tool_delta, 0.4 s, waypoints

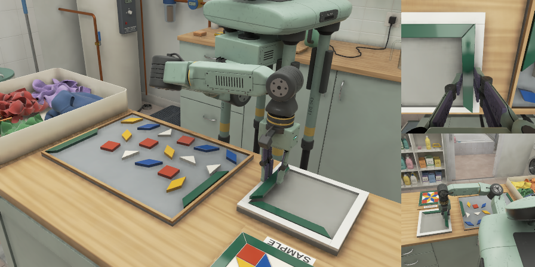R 193 521 785, 0 100 0, -80 0 60, 23. Base. Camera 576, 1 46 89, 100 -1 0

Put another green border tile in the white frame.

R500500503500500500496
